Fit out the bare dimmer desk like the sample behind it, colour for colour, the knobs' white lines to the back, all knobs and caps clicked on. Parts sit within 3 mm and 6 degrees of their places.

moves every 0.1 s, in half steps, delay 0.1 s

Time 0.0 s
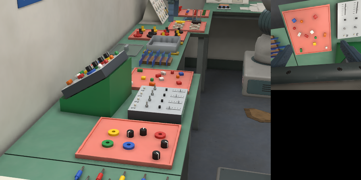C522 R540582662500600500474500404110e616489633

hold
B500500504
B499500515
B498500531
R500500498 B497500547
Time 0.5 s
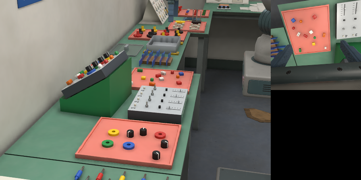C522 R539582658500600500477500403110e616489631

B497500560
R500500498 B496500569
R500500498 B496500576
B495500579
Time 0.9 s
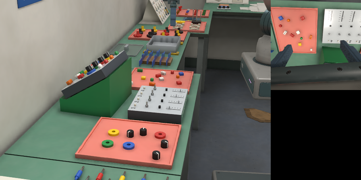C522 R538582636500600500495500400110e618489623

B495500579
B495500576
B496500569
B497500560
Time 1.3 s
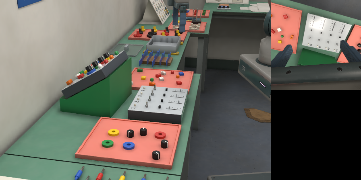C522 R541582613500600500514500401110e621489617

B497500547
B498500532
R501500503 B499500516
R498500504 B506500505
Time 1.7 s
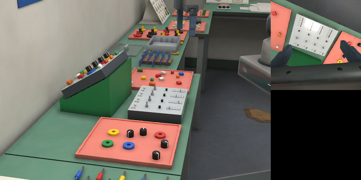C522 R545582598500600500526500403110e625489612

B520500503
B537500507
B549500511
B551500513
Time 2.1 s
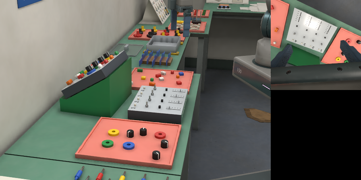C522 R534582593500600500528500404110e614489608

B545500512
R503498502 B531500509
B514500504
hold
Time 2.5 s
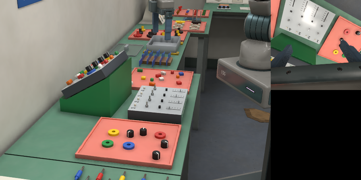C522 R521582586500600500530500405110e601489603

hold
hold
hold
hold
